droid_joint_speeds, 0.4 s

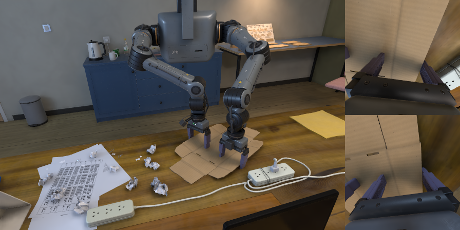R joints 83 2 -112 79 -64 -5 35, 457 34 17, 3 3 -100, -73 -68 -5, 94. L joints 82 14 -114 53 -65 11 86, 596 165 14, -2 -2 -100, 73 69 -3, 94. Torso joints 391. Base. Camera 1355 -56 624, -89 -3 -45, -2 100 -4

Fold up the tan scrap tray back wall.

[0.08, 0.36, 0.08, 0.62, 0.33, -0.53, 0.11, 0.00, 0.07, -0.03, 0.06, -0.25, -0.22, 0.52, -0.24, 0.00, 0.001, 0.000, 0.000, 0.000]
